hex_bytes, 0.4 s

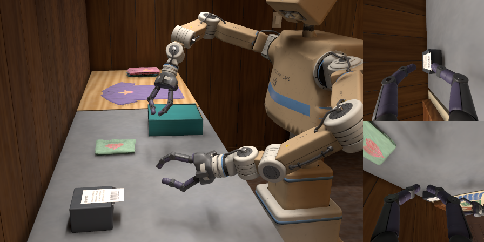R -88 435 1417, -28 84 -47, 86 0 -52, 13, tips 0 -15 146, 0 14 146. L -45 487 1009, -92 26 29, 29 96 5, 32, tips 0 25 146, 0 -24 146. Base. Camera 628, 0 32 95, 100 0 0

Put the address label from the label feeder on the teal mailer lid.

800800800800800800E4C800800800800800800786890980875805856BF1800800800800800800800800800
